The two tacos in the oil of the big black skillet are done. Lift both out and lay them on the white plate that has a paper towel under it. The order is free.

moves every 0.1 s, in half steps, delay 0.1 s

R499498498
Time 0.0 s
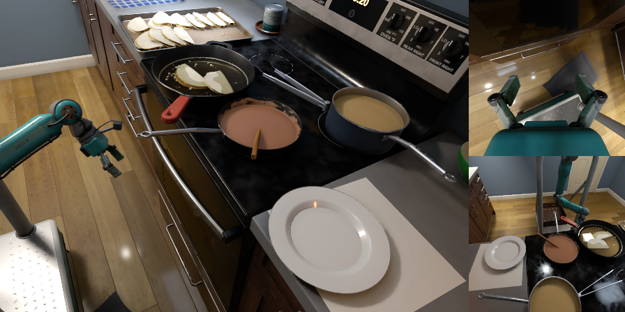C544 R420692426557582489522472406096

R496480500503500501500
R492452502510502501500
R491424505514504504500
R492404507515506507500
R495392512516506509500
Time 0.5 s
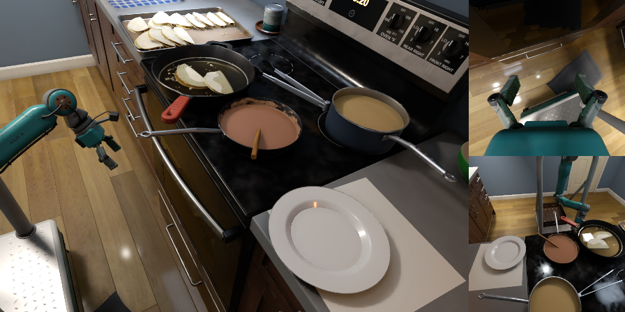C544 R419680427554584494520480404096

R501390515516506512500
R508390519517508511500
R512392523521510509500
R520394528524512507500
R529396532527516503500
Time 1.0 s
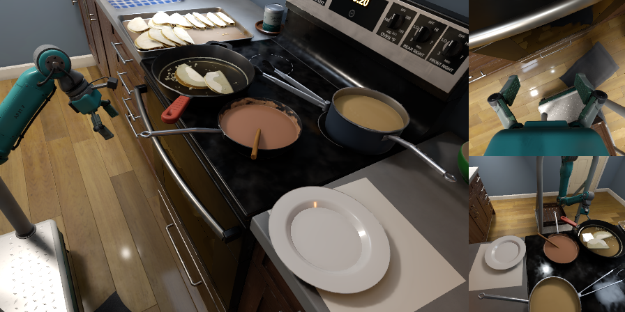C544 R421651432547588506514500401096

R536400537529520498500
R543406540531520494500
R548410542529520491500
R554412541524520489500
R559414541519518489500
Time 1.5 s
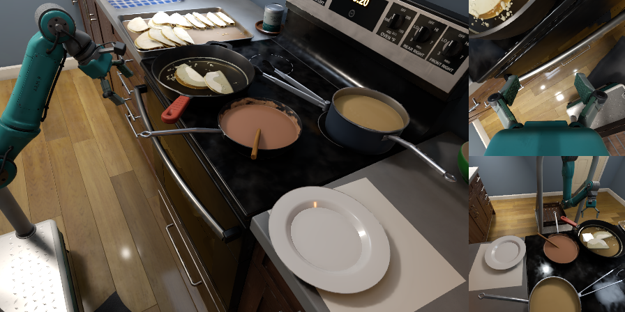C544 R432625443552583521497526404096

R562416542517514489500
R564420538515516490500
R567424534511518492500
R566440530507522492500
R566462525503528496500
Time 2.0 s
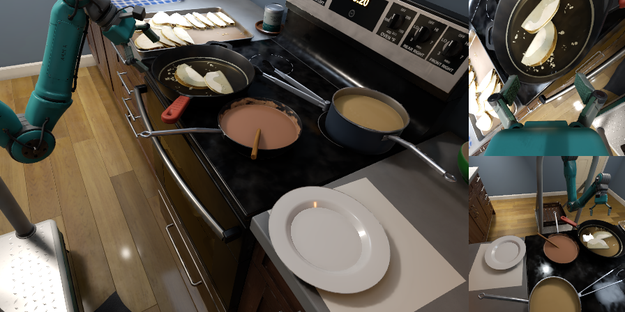C544 R451603454562575522484540410096

R565486524497534499500
R565506524490534499500
R560518522482530501500
R554524520479524503500
R545522516480516504500
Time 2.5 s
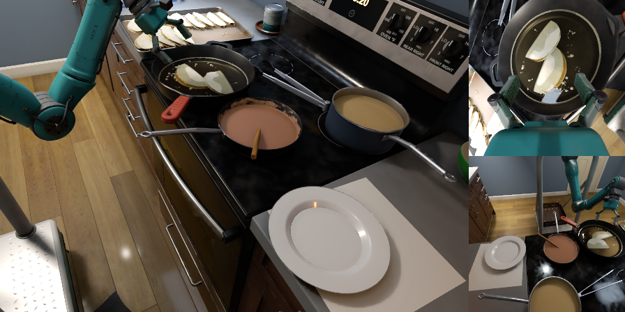C544 R469603461565576496458531415096

R533518510484510504500
R518510504490504503500
R505502502496502500500
hold
hold
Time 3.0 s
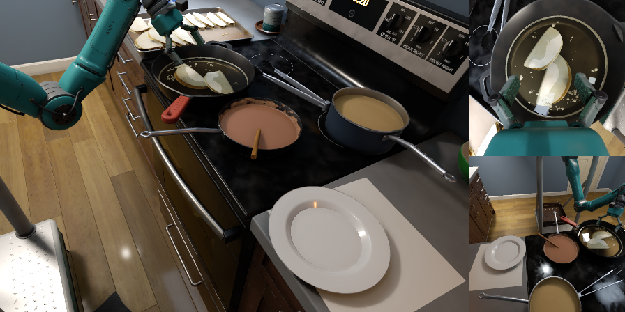C544 R475606463562576483451521416096

hold
hold
hold
R498496496
hold
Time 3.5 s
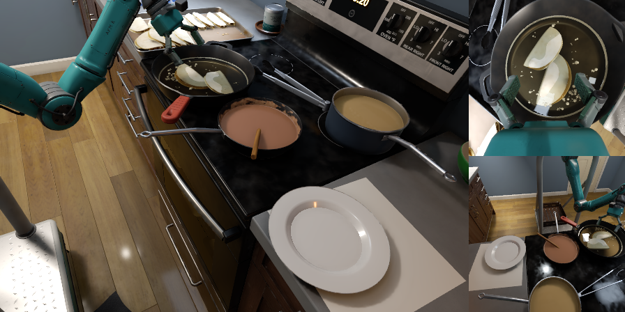C544 R475606463562576483451521415096

R498498496
hold
hold
R498518496496500505500
R498540492493498508500
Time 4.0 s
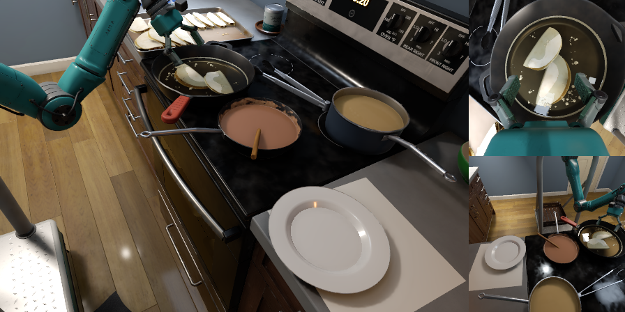C544 R475607463562576483451521415096

R498550492492498511500
R499552494492500511500
R497548495494500510500
R497540495495500507500
R498530496497500506500
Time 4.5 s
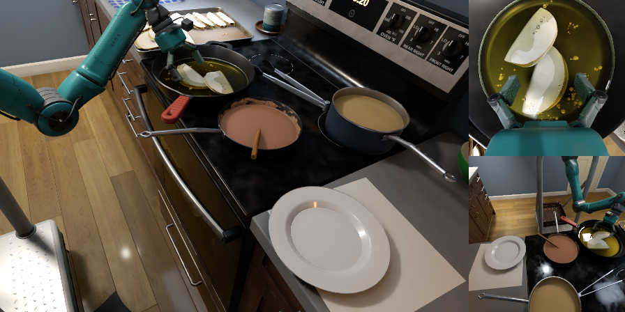C544 R475621461555581478450510414096

R499522498497500504500
R499510498
hold
hold
R497496499501500502483
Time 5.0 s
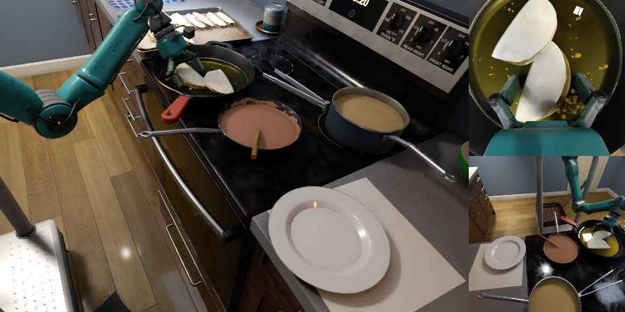C544 R475625461553582476450507414096

hold
R499496498500500500500
hold
hold
R500502500
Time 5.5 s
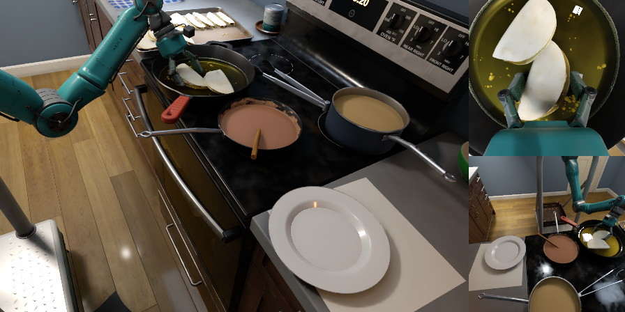C544 R475625461552582476450507414080

R500500500502498499490
R496498502502498499490
R496498502502500499490
R494496501502500499490
R494494501502500499490
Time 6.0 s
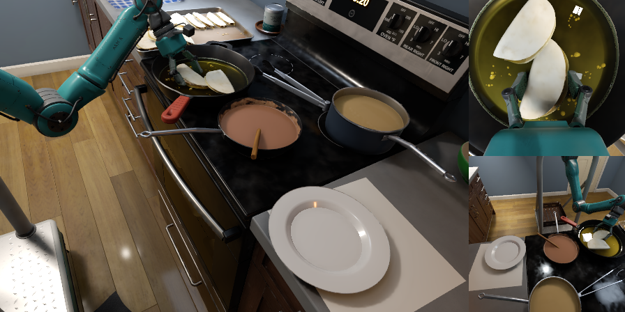C544 R474624461552582476450506414072

R496494500502500499490
hold
R499496498500500500490
hold
R499498498
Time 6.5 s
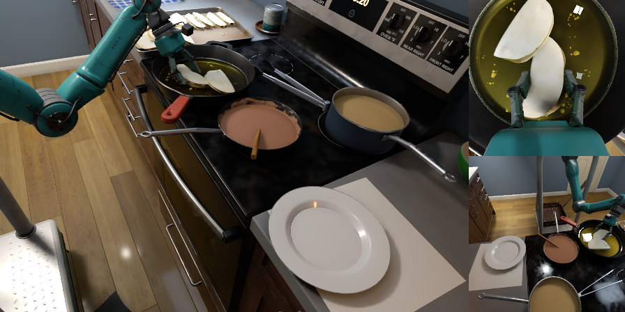C544 R474624462552582476450507414060

hold
hold
R499498498500500500507
hold
hold
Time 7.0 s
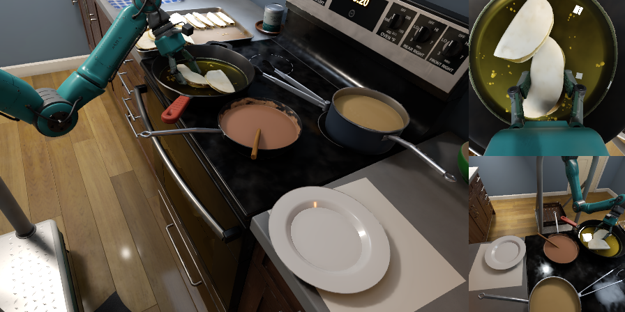C544 R474624462552582476450507414059

R493486495503500494500
R489472488506500490500
R489456483508500489500
R490444482508500486500
R496434484510500485500
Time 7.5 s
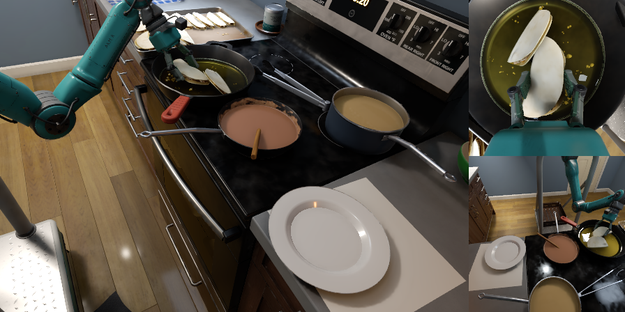C544 R472617459558579480451515414060

R499430487510500485500
R503440489508502489500
R503456494505502493500
R503476496
hold
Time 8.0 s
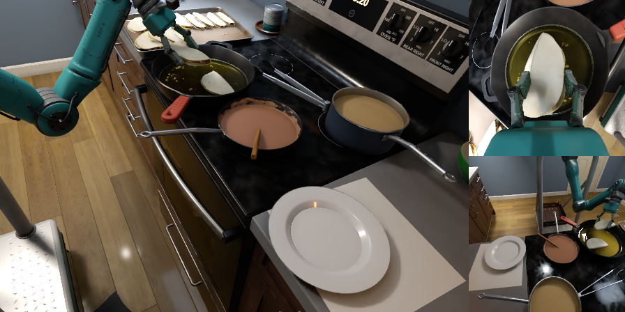C544 R472602457566574486452526416060

hold
hold
R508488473504492500500
R519480446512484500500
R527474424518478504500
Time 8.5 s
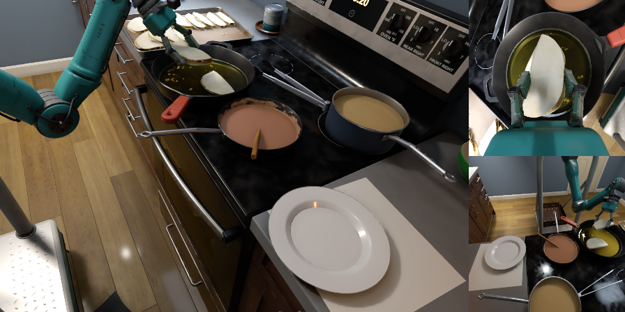C544 R474601453566574490456528415060

R532470409518476504500
R535470401517478502500
R537472400513484499500
R539476401511492499500
R539480401509498500500
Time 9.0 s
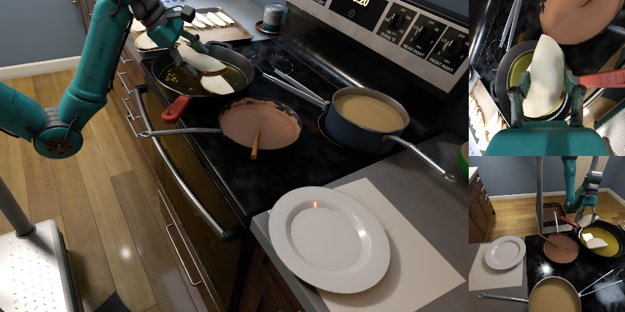C544 R482595431564575512471539413060

R540486398507506501500
R543490399505510502500
R544492401505514502500
R545494400505518504500
R546496402505518504500
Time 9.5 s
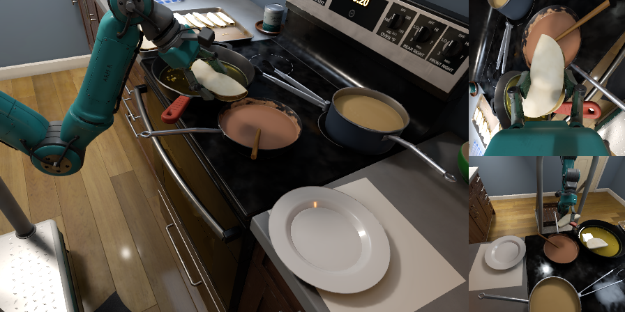C544 R494592403564575515466545418060

R549496402505518504500
R552496403505516504500
R553500405504516503500
R557502407501516502500
R561504412501514502500
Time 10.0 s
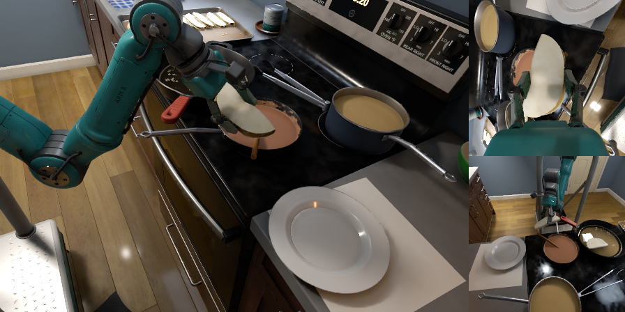C544 R511592374562578507450547427060

R567508418499514503500
R570512420495514503500
R575516425493516504500
R578518430491518505500
R580522433487518505500
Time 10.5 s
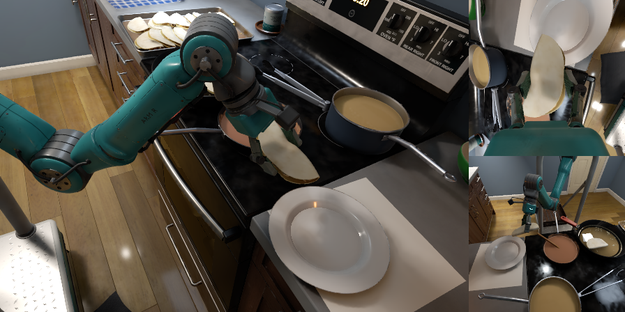C544 R531596351559581497438542434060

R580526438485520506500
R580534442483524507500
R577538449481526508500
R566542459481528508500
R553542468481530508500
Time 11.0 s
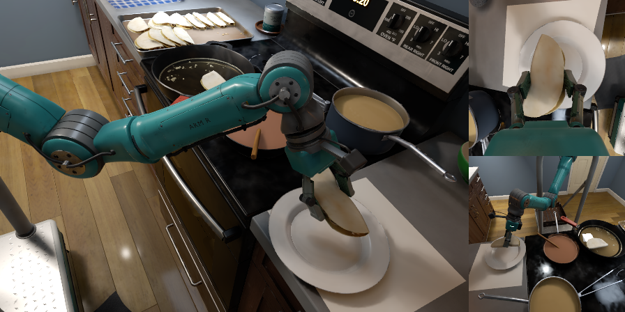C544 R553606335548584473422527444060

R537540480483528507500
R526538488485524506500
R515532494489520504500
R507526501490516503500
R502518504492512502500
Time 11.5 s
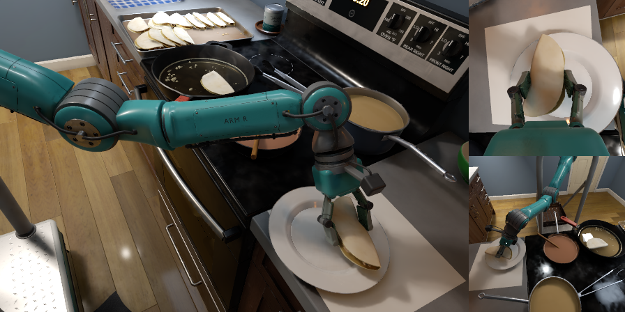C544 R562617329534581453409516462060

R499512503496508500500
R498504501497504499500
hold
R496496502500500500500
hold
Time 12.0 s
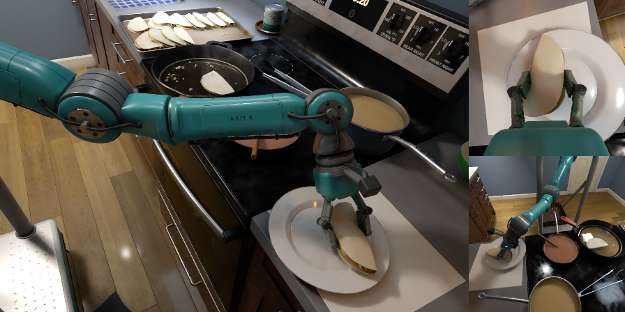C544 R562620329531580448407514466060

hold
hold
hold
R496494502
hold
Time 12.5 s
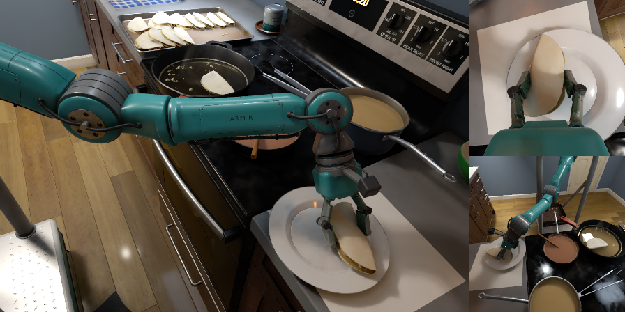C544 R562620329531580449407514466060

hold
hold
R498496501500500500510
hold
hold
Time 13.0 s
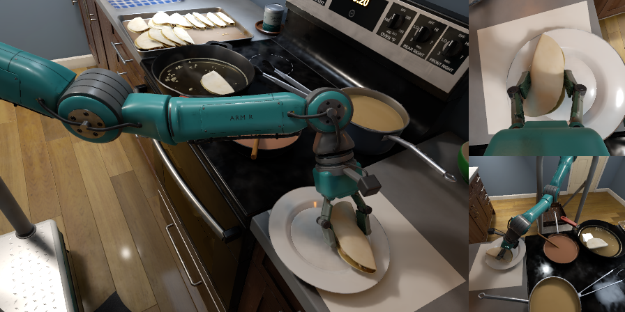C544 R562620330531580449407514466060

hold
hold
hold
R497496499500500500518
hold
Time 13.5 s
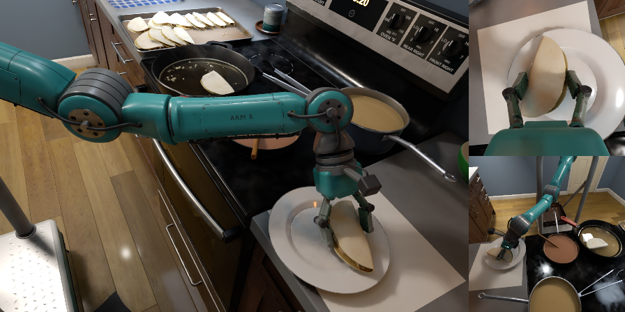C544 R562620330531580449407514466073

hold
hold
hold
hold
R495480503507496496500
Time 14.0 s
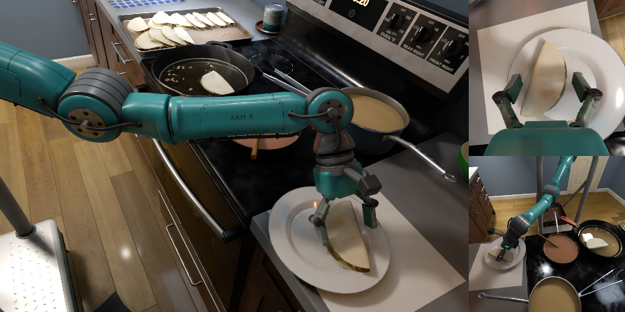C544 R562620329531580449407514466089

R489460506515490490500
R474444512521486484500
R460438522526484481500
R440440533529486482500
R425446541529490482460
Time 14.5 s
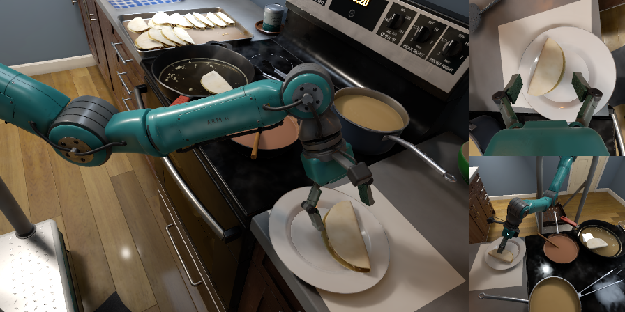C544 R557610333544583465413529460089

R415454549528494480460
R412464555527496483460
R409472559525498487500
R410476561521500488500
R410480565517502493460
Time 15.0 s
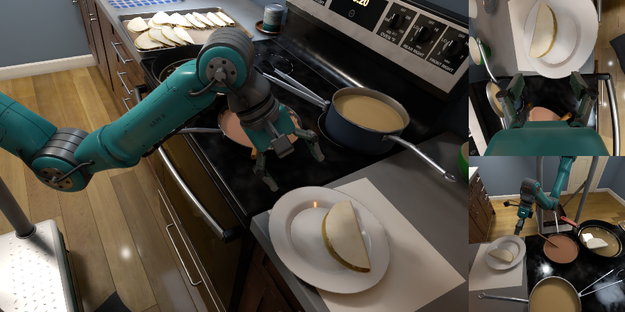C544 R532598348560579489423554467076

R412484569515502494471
R416486571513500495500
R418488575510498497500
R422488579506496499500
R424490582506494499500
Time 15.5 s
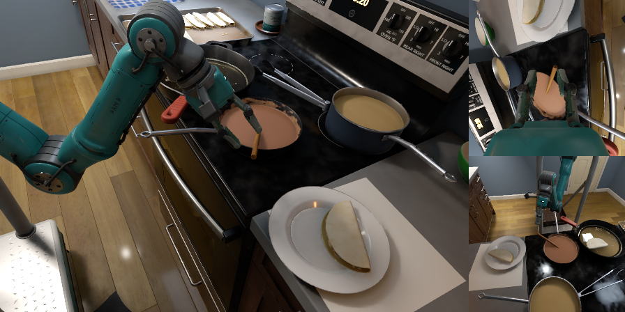C544 R509594367565576498427562473038

R429492587506492499500
R435494590505488497500
R443494595504484495500
R447494600504480498500
R456496604504478500500
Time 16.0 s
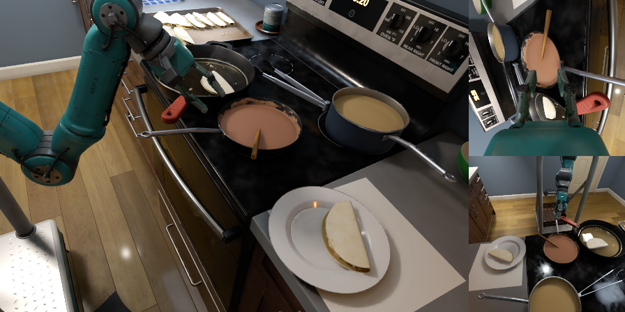C544 R493592389567573507432566469038

R465498606507478501500
R471502609506480503500
R476508611506482506500
R484514609506482511500
R489522604508484514500
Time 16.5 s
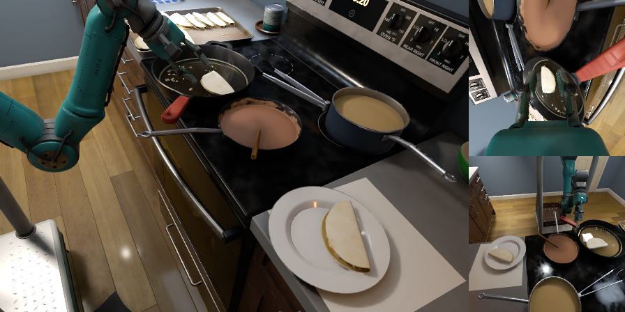C544 R483594422562574524437566459038

R494532592506486515500
R496538580505488513500
R499534560503490510500
R500526541502492508500
R501514518
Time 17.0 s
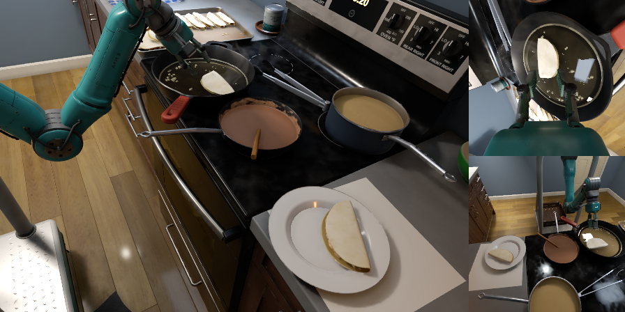C544 R482603443550580533435560454038

hold
R497498499
hold
R498500501
R501518502
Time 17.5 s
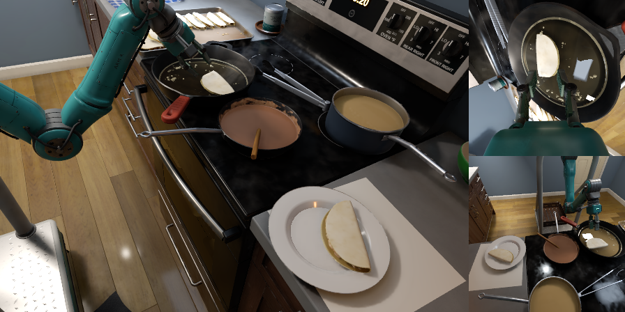C544 R483604445548580534434559453038

R502538504500502500500
R503550505
R504554507500504500500
R508548510
R510540510502504499500
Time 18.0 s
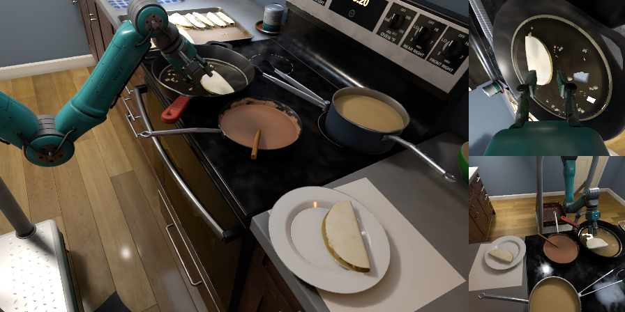C544 R484616447549581533433559455038

R516526512
R519514514
R521504514
R520502512500500500482
R518500513
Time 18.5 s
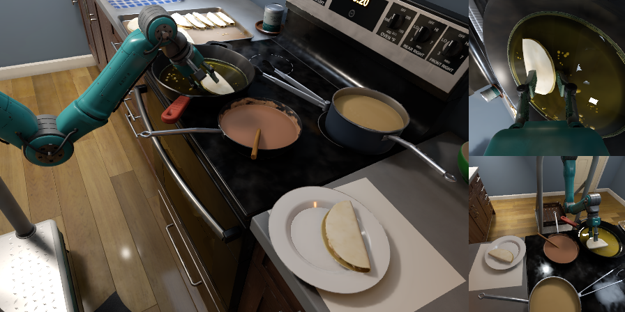C544 R489621451549581533433559456038

R516500512500500500462
R512500509
R509498504501500497500
R506496503
R504496503
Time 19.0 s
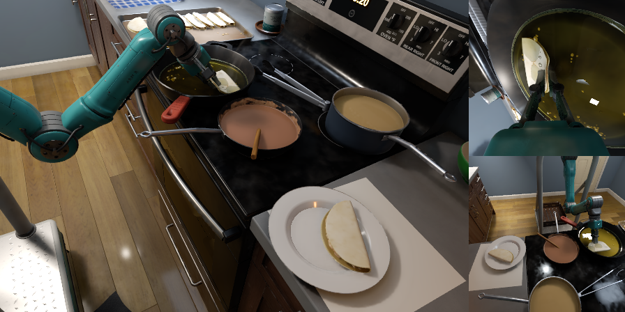C544 R493622453550581532433559456005

hold
hold
R499498498
hold
hold
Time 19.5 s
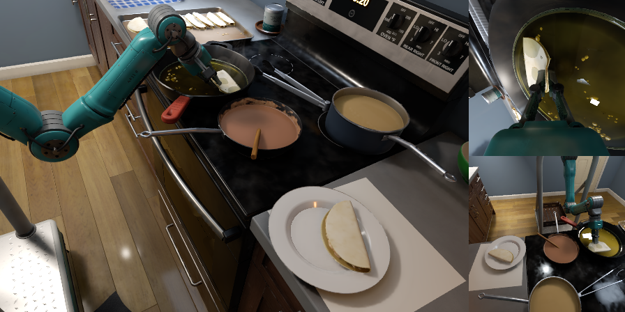C544 R493622454550580533433560456004

hold
R499498498
R501498497
hold
hold
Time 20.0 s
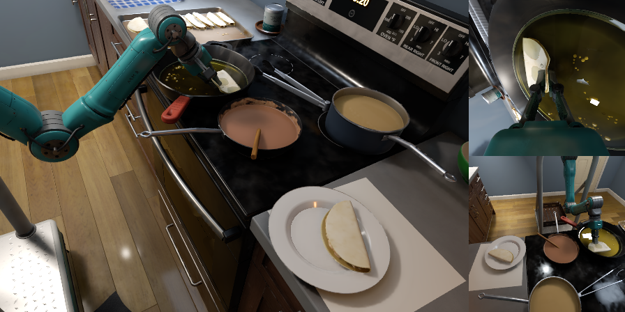C544 R493622453550580533433560456004

hold
R499482498
R499464498
R502446495
R502432492
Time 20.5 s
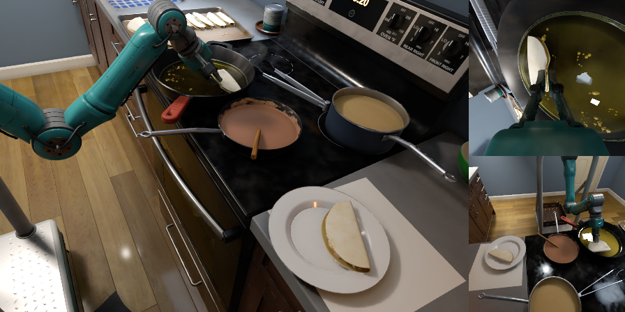C544 R493618453550580532433560456004

R501424490
R503422489
R504434491
R501452493
R498474496
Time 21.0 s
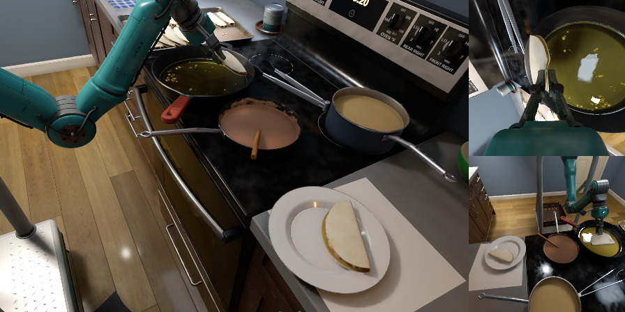C544 R495599451550580532433559456004

hold
hold
hold
hold
hold
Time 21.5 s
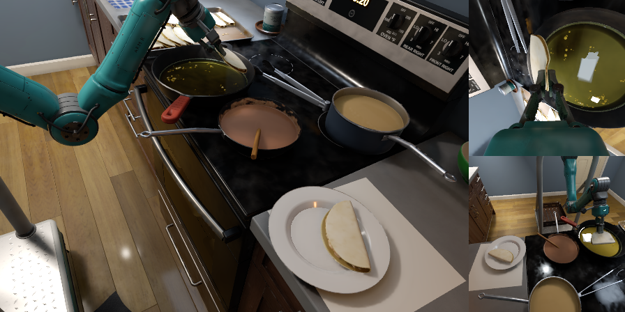C544 R495597451550580532433559456004

R494488494499492494500
R488480486495486487500
R482476476493486483500
R480474463491490484500
R479474441492500486500
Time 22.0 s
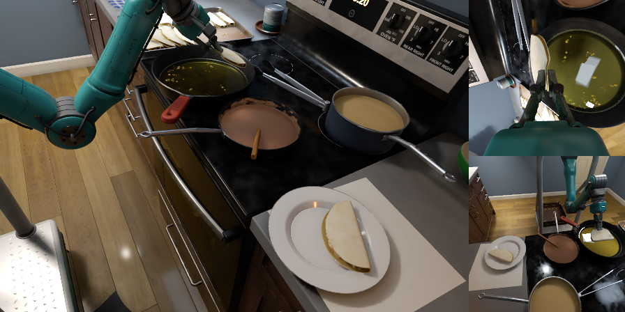C544 R492593447555577534443564448004

R483476418494510489500
R490480403500518496500
R496484397504526498500
R503486393506530499500
R509486392506530499500
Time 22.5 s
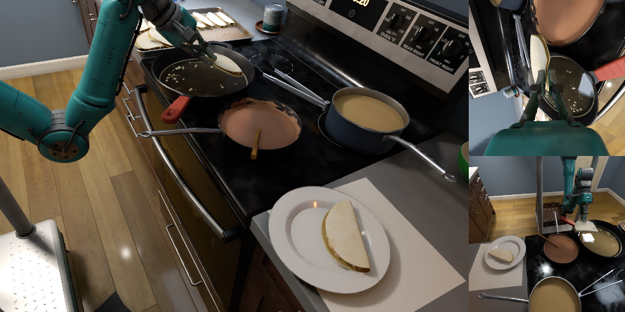C544 R489588423564573524440567456004

R518484395503526496500
R523482396494520494500
R528482398485512494500
R533482398479508495500
R537480400473504497500
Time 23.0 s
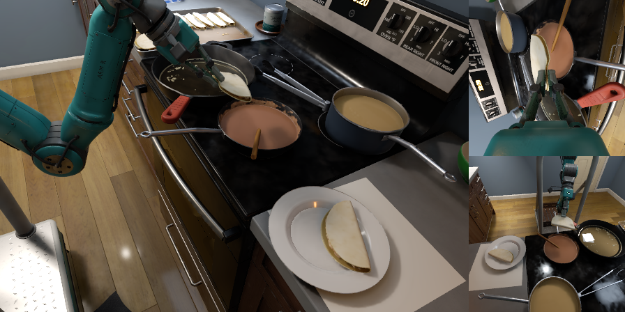C544 R496584394569571509436567464004

R540480403470500498500
R543480404470500500500
R546482404475502500500
R548488408481504499500
R551494410489506497500
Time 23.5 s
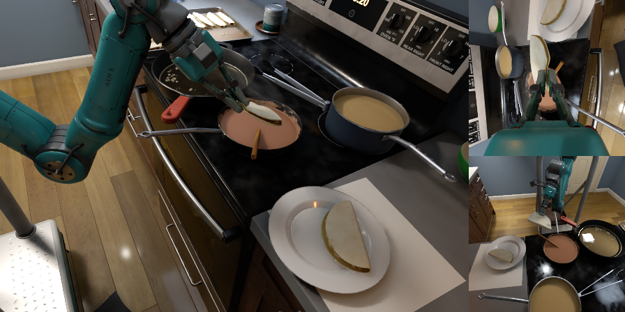C544 R508580367569571490435556449004

R554502411499512494500
R555512413507518492500
R553532423517520493500
R552548433522520495500
R547564445526520497500
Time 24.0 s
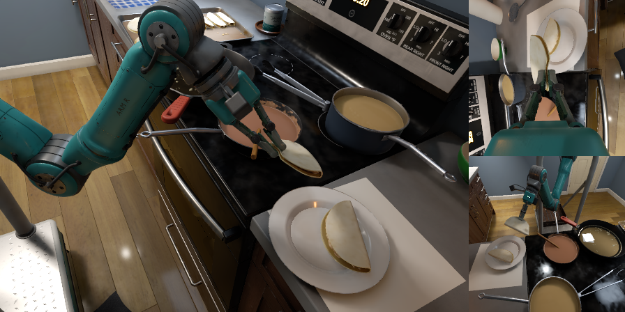C544 R524585344570570484431561462004

R539572458530520500500
R529574470530520502500
R522572481530518504500
R513564491527516503500
R504554495523514504500
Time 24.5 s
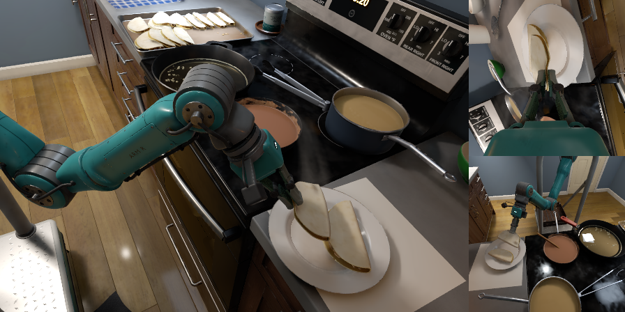C544 R533605335566575491425566492004

R500542500517510502500
R498534501513508502500
R498528501
R498522501
R497510499
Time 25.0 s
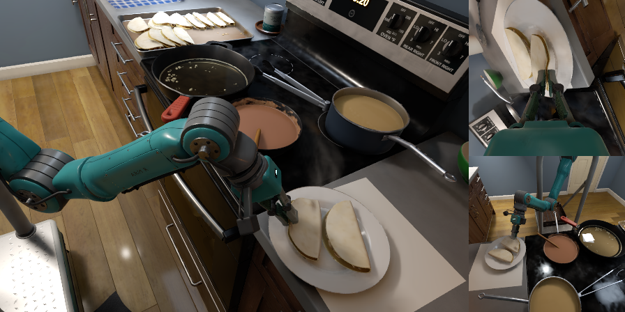C544 R534617334564577495423564506004

R497500499
hold
hold
hold
hold
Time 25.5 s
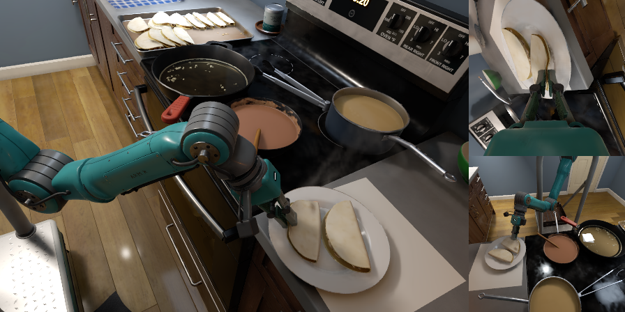C544 R534618334564577495423564506004

R496496502
hold
R496496502
hold
hold
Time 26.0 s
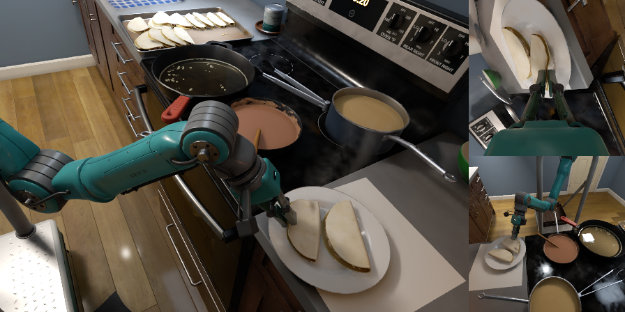C544 R534617334564577495423564506004

R497496499500500500514
hold
hold
R498498501
hold
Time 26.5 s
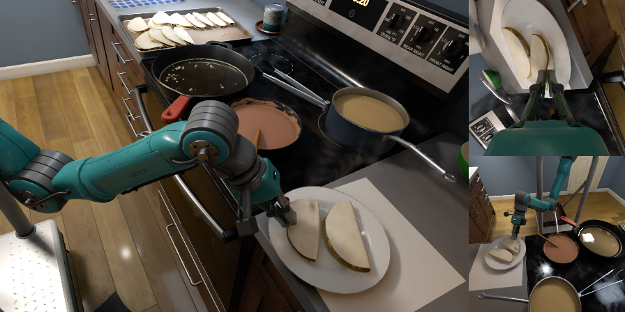C544 R533617334564577495423564506004

hold
R496496500
R485490501
R473482501500500500520
R464470501
